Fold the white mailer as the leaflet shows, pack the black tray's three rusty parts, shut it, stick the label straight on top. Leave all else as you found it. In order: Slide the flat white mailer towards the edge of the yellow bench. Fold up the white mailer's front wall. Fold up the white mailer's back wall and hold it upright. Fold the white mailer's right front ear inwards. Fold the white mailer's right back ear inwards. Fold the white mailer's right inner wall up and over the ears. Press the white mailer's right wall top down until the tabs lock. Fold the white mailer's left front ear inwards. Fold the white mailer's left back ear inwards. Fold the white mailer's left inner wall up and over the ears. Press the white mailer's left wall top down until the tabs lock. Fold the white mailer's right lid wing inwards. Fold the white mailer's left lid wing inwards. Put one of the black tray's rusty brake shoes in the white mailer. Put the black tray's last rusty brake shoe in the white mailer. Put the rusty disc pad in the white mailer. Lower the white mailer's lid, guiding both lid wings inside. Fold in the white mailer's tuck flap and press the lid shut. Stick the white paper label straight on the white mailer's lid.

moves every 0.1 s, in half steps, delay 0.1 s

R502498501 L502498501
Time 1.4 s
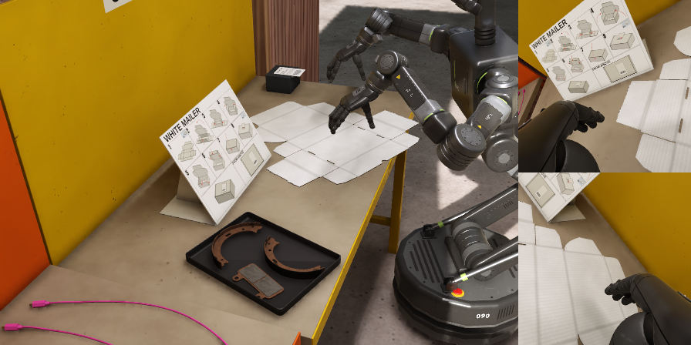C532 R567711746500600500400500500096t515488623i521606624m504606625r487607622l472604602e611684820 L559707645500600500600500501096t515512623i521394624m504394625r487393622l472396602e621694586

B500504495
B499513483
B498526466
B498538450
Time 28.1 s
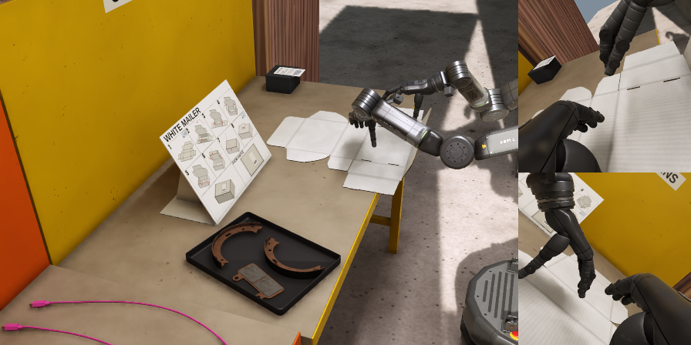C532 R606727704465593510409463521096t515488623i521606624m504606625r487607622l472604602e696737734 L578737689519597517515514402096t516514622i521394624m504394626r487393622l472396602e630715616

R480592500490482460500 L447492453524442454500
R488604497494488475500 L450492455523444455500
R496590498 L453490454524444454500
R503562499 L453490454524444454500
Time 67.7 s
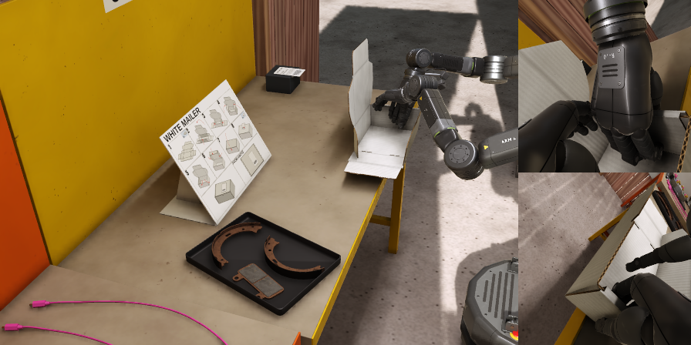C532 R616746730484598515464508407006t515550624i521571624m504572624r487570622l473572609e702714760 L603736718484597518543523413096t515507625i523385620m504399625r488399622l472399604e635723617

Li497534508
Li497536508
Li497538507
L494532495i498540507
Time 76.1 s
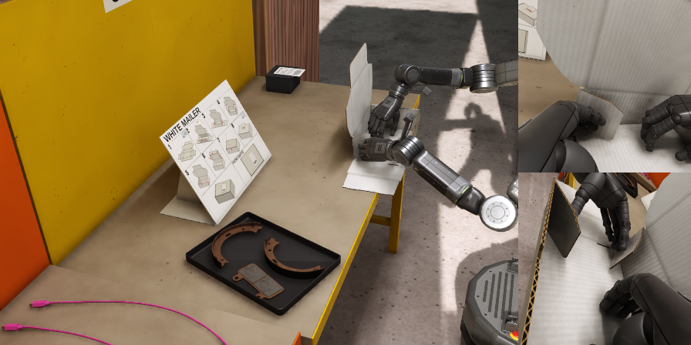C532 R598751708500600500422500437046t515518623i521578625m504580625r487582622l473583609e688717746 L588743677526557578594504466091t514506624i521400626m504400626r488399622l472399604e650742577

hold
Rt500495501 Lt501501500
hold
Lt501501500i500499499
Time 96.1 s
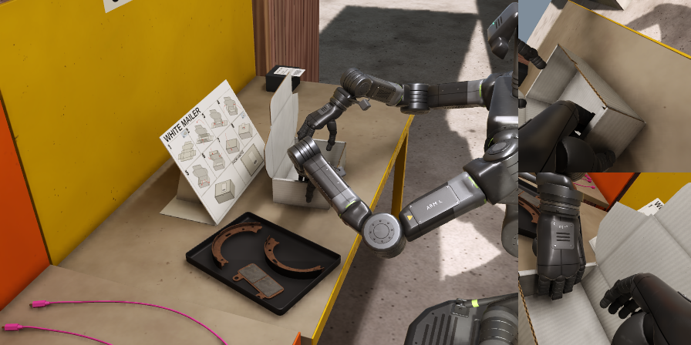C532 R533721640490599496406489467054t515512624i521581625m504581625r487582621l472584610e617709693 L524745609479598502456492411005t515456624i521435625m504437623r487440620l473436609e563720530

Rl500500499
hold
R510500527501498498500 Lt500495498i500505499m500502499r500501500
R522500572502494496500 Lt501500500i500501500m500501500r500501500
R531498611501494494500 Lt500501500i500499500m500499500r500499500l500499500
R533492625494498493500 Lt500501500i500498500m500498500r500498500l500498500
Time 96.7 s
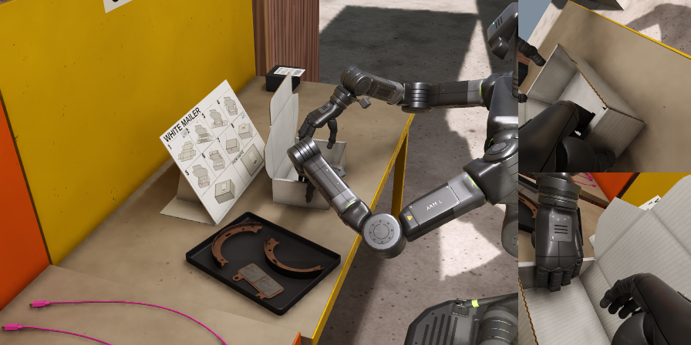C532 R534722645491600497407491466054t515512624i521581625m504581625r487582621l472584609e620709696 L524745608479598502456492411006t516457624i521434625m503437624r487440620l473436609e563720530

R534486628486508492500 Lt499502500i500498500m500497500r500497500l500497500
R533480625481518489500 Lt499502500i500497500m500497500r500496500l500497500
R531476624477524487500e548482544 L504502500502490501500t499514500i500492500m500491501r500491501l500492500
R530472626475526486500 L508510502504474500500t500522500i500487500m500485501r500487501l500487500
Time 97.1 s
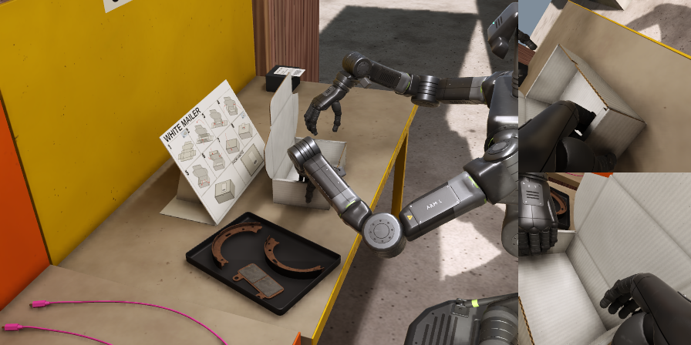C532 R541720670497599489405494470054t515512624i521581625m504581625r487582621l472584609e631708707 L524745609479598502456492411012t515459624i521431625m503434624r487436620l473433609e563720530

R522472625472528489500 L512486503508470497500t500524500i500484500m500482501r501486501l500484500
R507474618469532490500 L512432503511482496500t500517500r500487500
R482480602468538494500 L507396508509488495500i500496500m501495501r500493500l500496500
R451484579466542498500 L503394517505486494500i500501500m501501500r500498500
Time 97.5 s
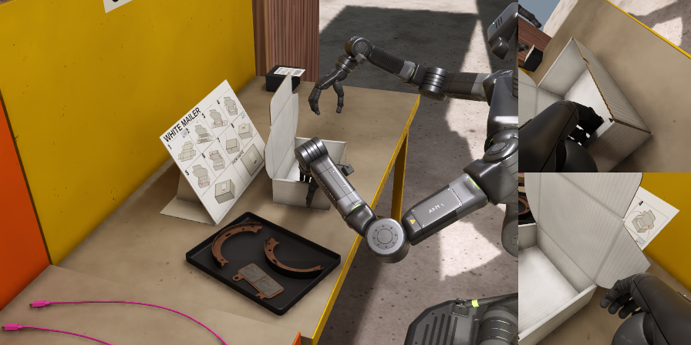C532 R545714695501596470401498490054t515512624i521581625m504581625r487582621l472584609e638704713 L526741609480598503470497405055t515484624i521414626m503415625r488420621l473416609e565722527

R426490550466544502500 L498424532501474487500i500504500m500503500
R414494529465544504500 L494464546500458485500i500504500m500504500
R420502487474536504500 L493494554498450481500
R433512434486522502500 L493506558498446479500
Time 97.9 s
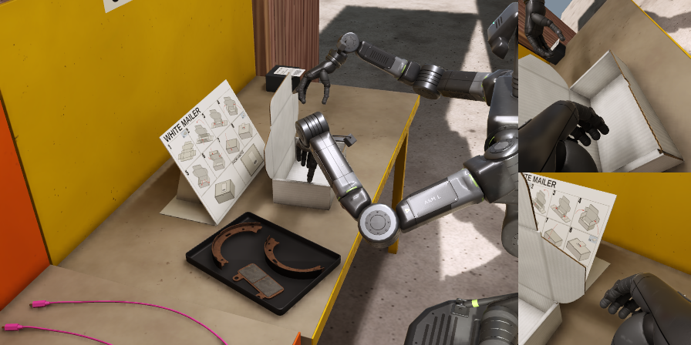C532 R532712706489585449402499520054t515512624i521581625m504581625r487582621l472584609e631702710 L526725615487599502487501401056t515488624i521417626m504417625r488418621l473416609e560715534

R457514416 L495524559499454482500
R481508445 L497560560501466489500
R497500483 L497592554501482494500
L496608547501492498500
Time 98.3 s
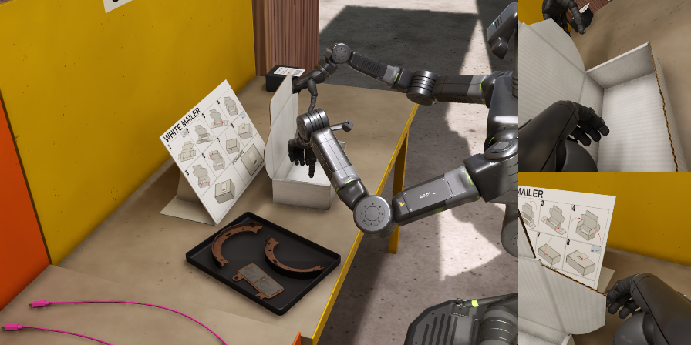C532 R522715695484582445404500529054t515512624i521581625m504581625r487582621l472584609e626705705 L524731627499600499519499402055t515488624i521418626m504418625r488418621l473416609e561717543

L496600529
L497576512
R516496494 L498544499
R539496487e534514522
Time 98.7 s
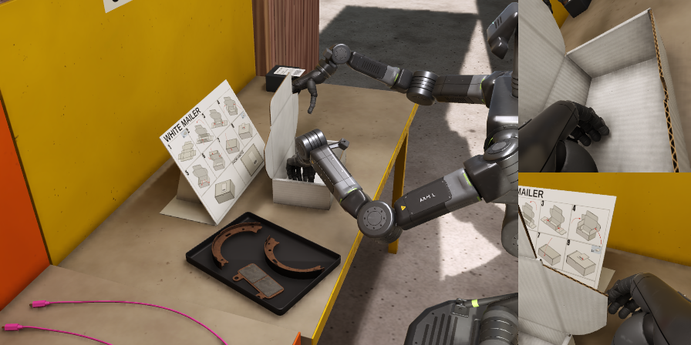C532 R522715695483582445404500529054t515512624i521581625m504581625r487582621l472584609e626705705 L523750635500600500522500402054t515488624i521419625m504419625r488418621l473416609e565724547

R555500486
R561506482
R559506477 Li500499500
R554508468
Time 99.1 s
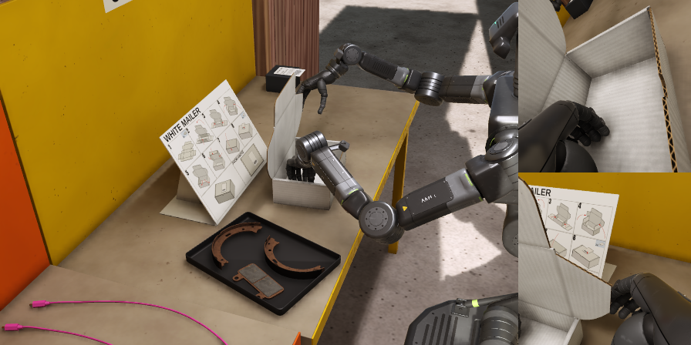C532 R532714692483582445404500530055t515512624i521583625m504581625r487582621l472584609e634708710 L523750635499600500522500402054t515488624i521420625m504419625r488418621l473416609e565724547

R547506455501500503500i500497500 Li500498500
R535504443501500507500
R516500437501494512500i500495500
R498496437497486516500i500495500 Li500497501m499498501
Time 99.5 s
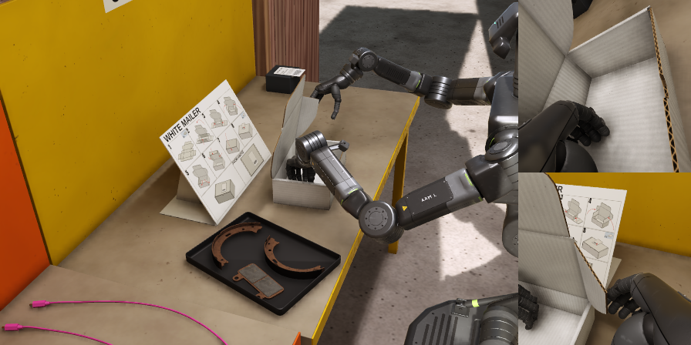C532 R541716685480582446405497530055t515512624i521584625m504581625r487582621l472584609e643714713 L523750635499600500522500402054t515489624i521420625m504420625r488418621l473416609e565724548

R484494444490474517500i501495500 Lt500499501
R474496461482462516500 Lt500498501
R465496475477454516500 Lm500498501
R457498483478450514500 Li500496500
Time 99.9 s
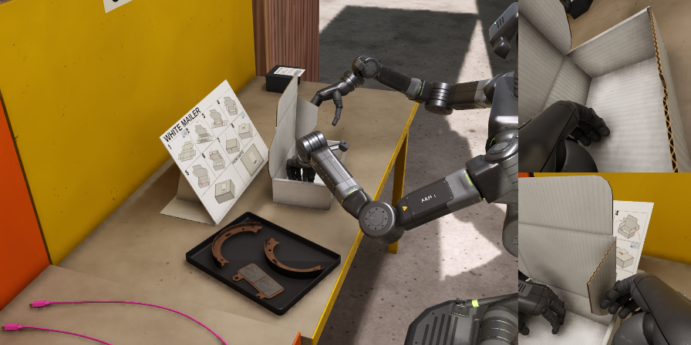C532 R539716674481576438402488515053t515512624i521579625m504581625r487582621l472584609e641718710 L523750635499600500522500402054t515488625i521420626m504419625r488418621l473416609e565724548

R463498485483460512500
R478498490i501502500
R494500495498494504500i500503500 L503524495t500499500
Rm500502500
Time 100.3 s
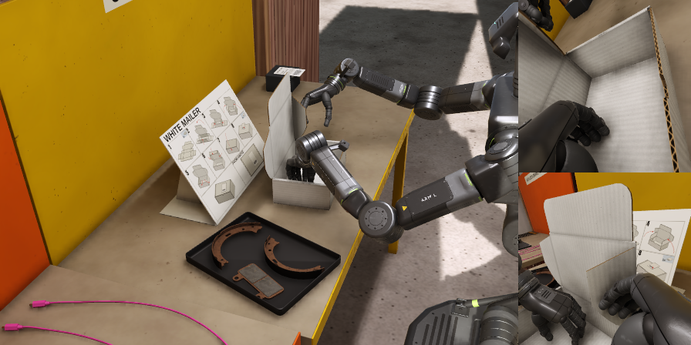C532 R533715671493567426402481492052t515512624i522578625m504580625r487582621l472584609e631718703 L523750635499600500522500402054t515488625i521419626m504419625r488418621l473416609e565724548

Lm500498500
Rm501503500 Lm500497500
L498500499500500500500t500499500
Rm501504501
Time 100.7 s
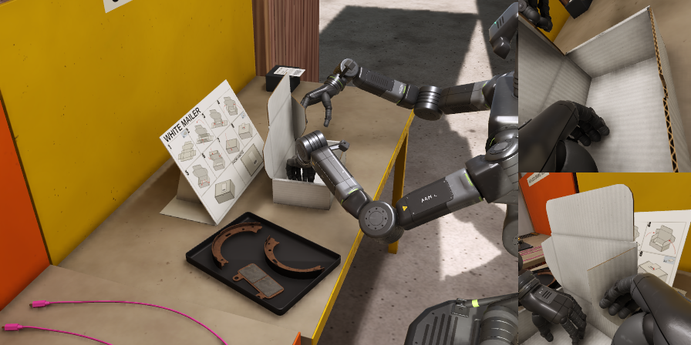C532 R533715671493567426402480492053t515512624i521581625m503580625r487582621l472584609e631718703 L523750635499600500522500402054t515488625i521419625m504418625r488418621l473416609e565724548

hold
Lm500500501
Li500499500
Ri500501500 L503496499t500499499i500500499m500501500
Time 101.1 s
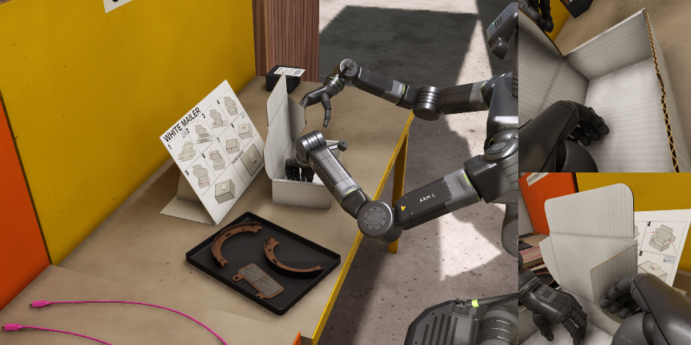C532 R533715671493567426402480492054t515512624i521581625m504583626r487582621l472584609e631718703 L522750635499600500522500403056t515488625i521417626m504417625r488418621l473416609e565724548

Rm500499500 Li500502500m500501500
Li500502500
Lt500501500
Rm500499499 L502498496
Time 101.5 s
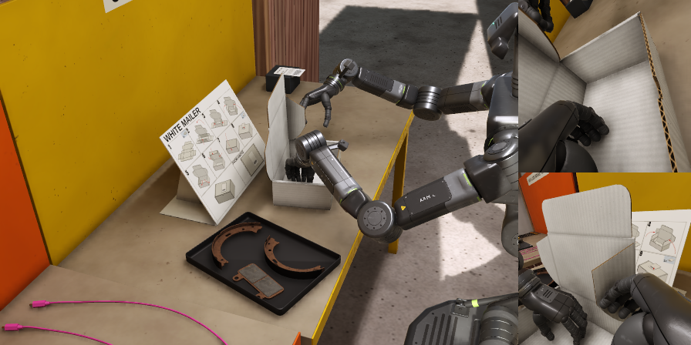C532 R533715671493567426402480492054t515512624i521580625m504583626r487582621l472584609e631718703 L523750635499600500522500402054t515487624i521418625m504418626r488418621l473416609e565724548

R511498496i500502500 Lt500502501i500499500m500499500r500499500l500499500
R537498497
R567498498 Lt500501500
R592498496
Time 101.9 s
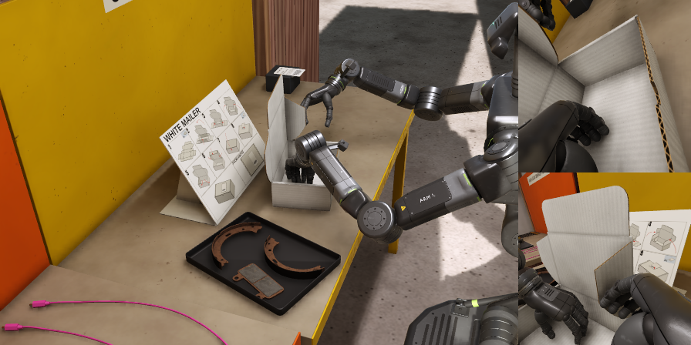C532 R535715671493567426402480492054t515512624i521582625m504581625r487582621l472584609e634719704 L522750635499600500522500402056t515489625i521418625m504418626r488417621l473415609e565724548

R597496485505498498500
R572492467526496496500i500499500
R539488450546496495500 L502492496
R510490436559496496500 L504474491498498499500
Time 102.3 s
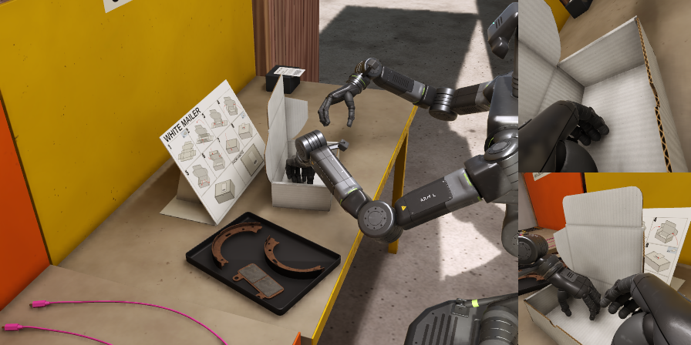C532 R552715669494572431402482490055t515512624i521582625m504581625r487582621l472584609e647722710 L523750635499600500522500402057t515489624i521417625m504417626r487417621l473415609e565724548

R488498431561494497500 L511450481498492499500
R468508426558492498500 L519416469500482500500
R447520427558492498500 L522394453503472499500
R424536436555490499500 L512390435504466495500
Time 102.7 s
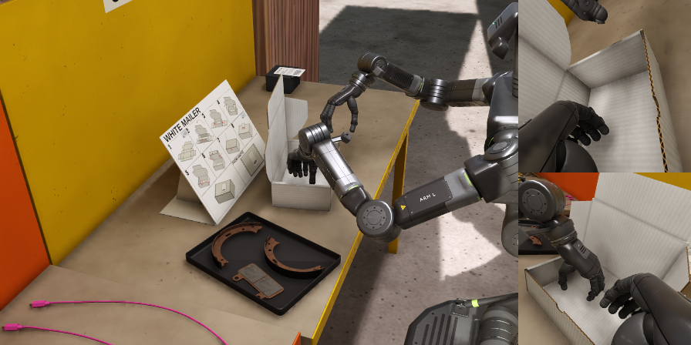C532 R551716657498594465403490480054t515512624i521582625m504581625r487582621l472584609e636713709 L525741632500600499528499404057t515489624i521417625m504417626r488417621l473415609e563722545

R412556451548486500500 L498406418507462490500
R419582471533482500500 L476432399512460483500
R435606488518482499500 L461452383516460479500
R456620500507484499500 L457464379517460477500
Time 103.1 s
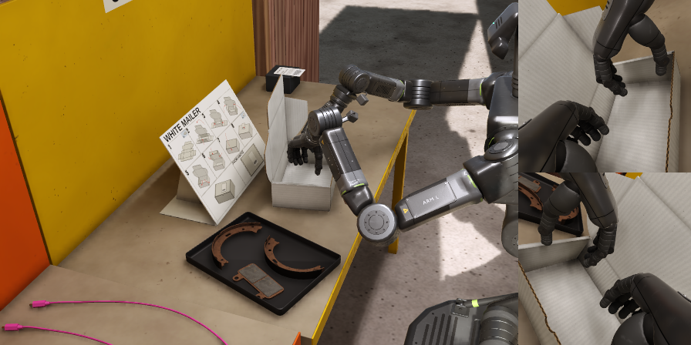C532 R535727648500600497405499469054t515512624i521582625m504581625r487582621l472584609e619708697 L524722617505600505551502414057t515489624i521417625m504417626r488417621l473415609e561718535

R477616503502488501500 L455466382517460477500
R491594505e511536490 L447468394519458478500
R498560504 L437472416522456477500
R501528503 L423478452527456479500
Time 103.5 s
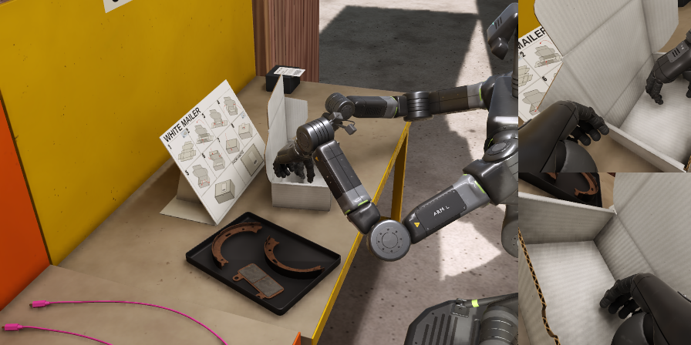C532 R529749648501600501408502461054t515512624i521582625m504581625r487582621l472584609e619716692 L515715594517596521574502432057t515489624i521417625m504417626r488417621l473415609e564717520

L412486486531454481500
L408496517530454483500
L425502545526460486500
L467510582517474492500
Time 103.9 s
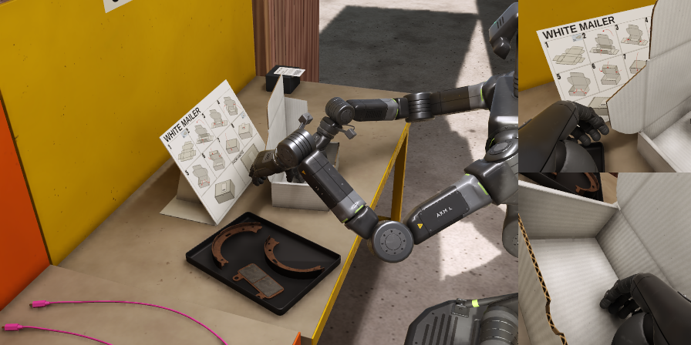C532 R528750648500600501408500461054t515512624i521580625m504581625r487582621l472584609e619716691 L498712589520587546591501459057t515489624i521417625m504417626r488417621l473415609e564716521

Rt500502500 L513514596507488499500
Ri500502501 L549510560
Ri500503501 L565502508
L571502480500500500500
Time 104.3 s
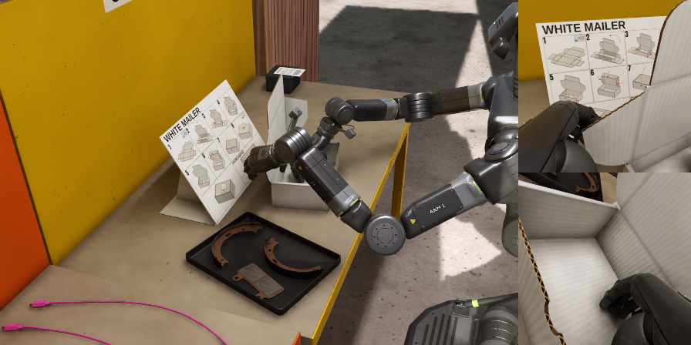C532 R528750648500600500408500461054t515511624i521580625m504581625r487582621l472584609e619716691 L497714604517582555595500470057t515489624i521417625m504417626r488417621l473415609e563720529

L575506486
L573510503501500503500
Rt501502500 L571508522502502505500i500503500
Ri501504500 L561502544507506510500i501505500
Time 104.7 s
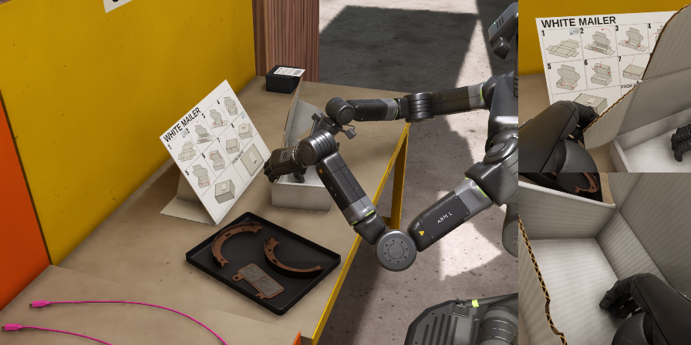C532 R528750648499600500408500461054t515511624i521580626m504581625r487582621l472584609e619716692 L511716601515582555596501471060t515489624i521413625m504416626r488417621l473415609e569726522

Rt501503500 L548496559512516512500i501508500
Ri500505500 L524494562522532510500i502509500
Rt501504501 L500496557529546504500i502507500
L478498547530554501500
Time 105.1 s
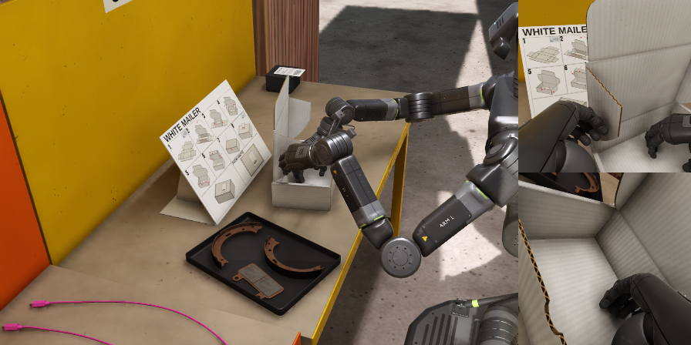C532 R528750648500600500408500461054t515512624i521581625m504581625r487582621l472584609e619716692 L520716610515578560592511463056t515489624i520419625m504417626r488417621l473415609e572732524

Ri500504501 L475498541526550501500i501500501
L483498527517532501500i500497501
Li499496500
Ri500505500 Lm501498500
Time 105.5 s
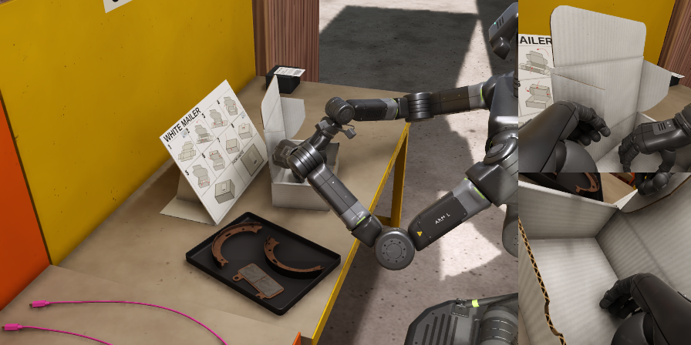C532 R528750648500600500408500461054t515512625i521581626m504581625r487582621l472584609e619716691 L517715618535568565576520438055t515489624i522420626m504419625r488417621l473415609e570731531

R505518503
L500498500m501497500
Ri500502500r500499500l500498500
Ri500499500r500497500l500497500 L518498490
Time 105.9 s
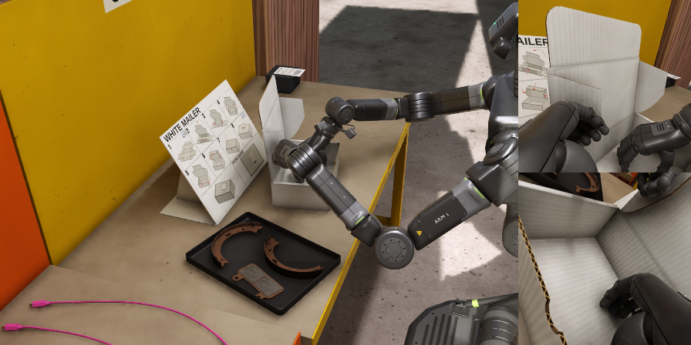C532 R528750648500600500408500461054t515513625i521581626m504581625r487582621l472584609e619716691 L517715618535567565576520438056t515489624i521417625m504418625r488417621l473415609e570731531

Rt501519497i500490499m500496500 L544498476
Rt502534491i499482497m500491498 L571500465
Rt503542487i499478496m500489498 L589498459
R517500516502502496500t499489502i500499501m500499501r500497500l500497500 L574494444487494505500m499499499
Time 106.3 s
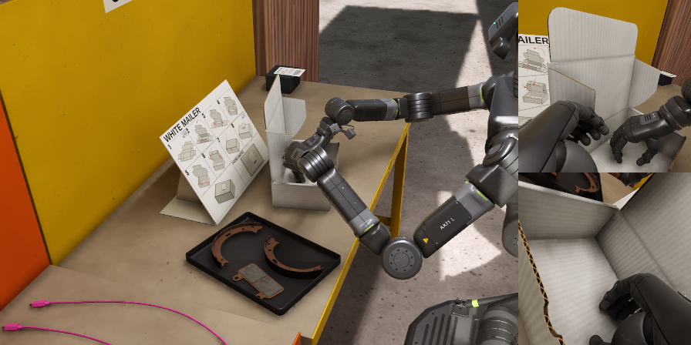C532 R528751648500600500408500461023t516536620i520574624m504575624r487579621l473581609e619716691 L526715613535567565576520438057t515489624i521417625m505416625r488417621l473415609e573734526

R531476534502508490500t498472507i501509502m500505502r500500501l500499500 L545486426470482513500m499500499
R544468542503510488500i501513502 L518480422463476518500m500501500
R532476526i500506500r500501500l500501500 L509486451474484512500
Ri500500499 L504494482
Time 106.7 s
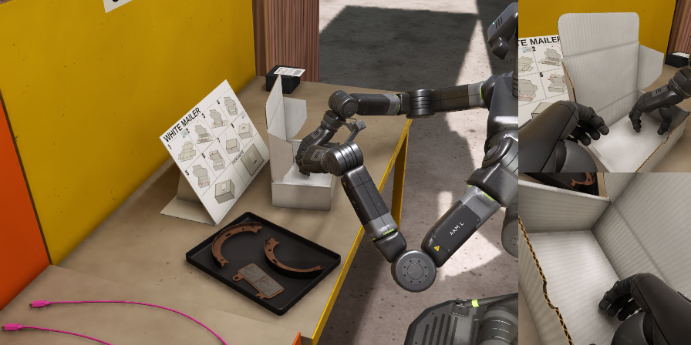C532 R534747653505600502406505465046t515517624i521580626m504577625r487579622l473580609e621715695 L534714599521581555582516445057t515489624i521417625m504416625r488417621l473415609e577732512

Ri500498500 Lm500501500
hold
hold
hold
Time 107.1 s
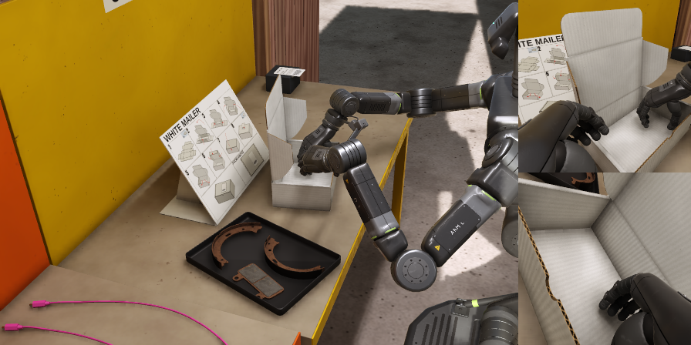C532 R534747654505600502406506465048t515515625i521579626m504578625r487579622l473580609e622714696 L534714598521582554582515445057t515489624i521417625m504417625r488417621l473415609e577730510

R544496509502504496500 L509486442472480513500
R581496515503508495500 L511478386446458526500
R589494508 L503478369442450526500
R564490494 L490496392456454515500
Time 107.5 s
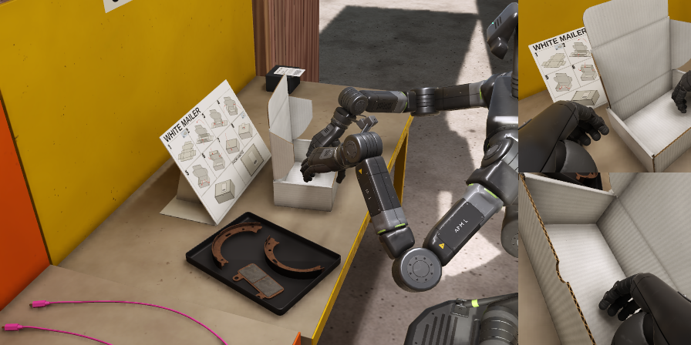C532 R544746655508600503405508469048t515515625i521578626m504578625r487579622l473580609e627715700 L534712583503593536589514457057t515489624i521417625m504417625r488417621l473415609e577724502

R522468486500502500500 L466516405470452504500
R490438484499506502500 L449528410480448495500
R484400491495512511500 L442536412486444492500
R508388510492518516500 L441536413489444491500
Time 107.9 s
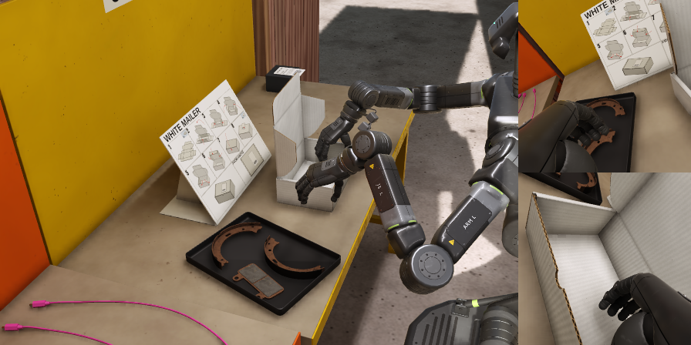C532 R547738653506600502404507472048t515515625i521578626m504578625r487579622l473580609e629714702 L526715563493598516599509487057t515489624i521417625m504417625r488417621l473415609e578716493

R545408551489524519500 L444534415491444491500
R572442588485526519500e598496569 L444534417490444493500
R583468611483526518500e630502575 L441536418490444493500
R586472614483524518500 L439536417491444491500
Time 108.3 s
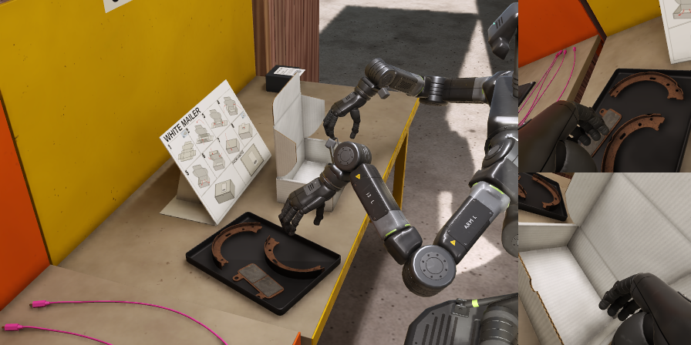C532 R556722664492599494401491488048t515515625i521578626m504578625r487579622l473580609e637710710 L514723546495600507597503526057t515489624i521417625m504417625r488417621l473415609e579715491

R586474610482524516500 L437538416491444491500
R581474601484522515500 L442534420490448493500
R554482564489516510500 L462522448494466495500
R523492526 L485508480496486498500
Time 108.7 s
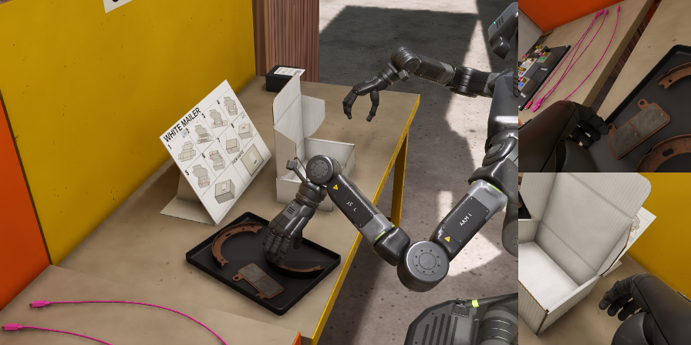C532 R571717685479597485402480505048t515515625i521578626m504578625r487579622l473580609e666709722 L502730529499600500581501559057t515489624i521417625m504417625r488417621l473415609e577715495

R504498502
hold
hold
hold
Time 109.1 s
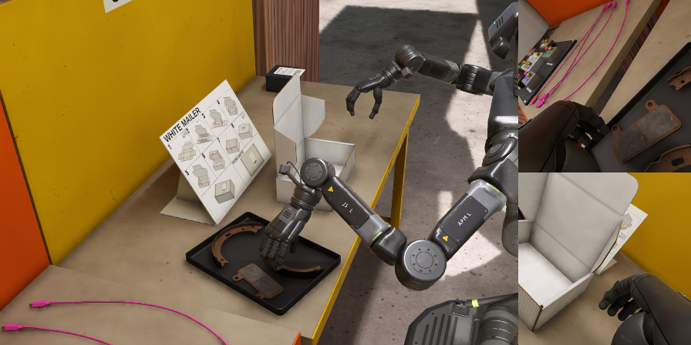C532 R572716686478596484402479507048t515515625i521578626m504578625r487579622l473580609e672707723 L501731528500600499579501561057t515489624i521417625m504417625r488417621l473415609e576715496

L503496499
R503486499e499494497 L503484499e499502511
R503466499502500501500e497482492 L503466499501500503500e503496523
R503448499e497470488 L502448501e506486531
R504444500e498464486 L503442499e504478535
